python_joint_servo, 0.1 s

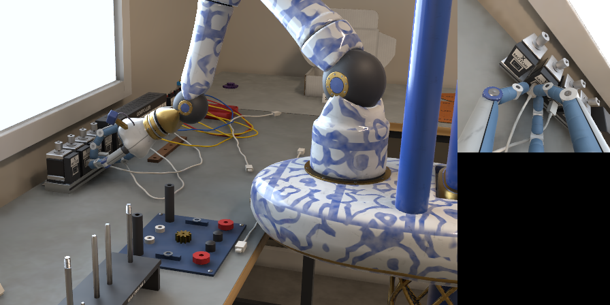R joints 28 45 15 126 -18 -45 67, 611 -68 55, 84 7 -53, 21 -96 21, 14, tips 0 -18 146, 8 3 142, -9 15 145. Torso joints 584. Base. Camera -47 1205 527, 26 -92 -31, -96 -28 2
arm.servo_j([0.489, 0.787, 0.263, 2.206, -0.311, -0.790, 1.177])
arm.gripper.move(0.014)
arm.move_thumb(0.000, -0.018, 0.146)
arm.move_index(0.008, 0.003, 0.142)
arm.move_middle(-0.009, 0.015, 0.145)
torso.move(0.584)
base.move(0.000, 0.000, 0.000)

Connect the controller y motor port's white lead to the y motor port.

arm.servo_j([0.499, 0.759, 0.265, 2.243, -0.315, -0.799, 1.179])
arm.gripper.move(0.017)
arm.move_thumb(0.000, -0.019, 0.146)
arm.move_index(0.010, 0.004, 0.142)
arm.move_middle(-0.013, 0.015, 0.145)
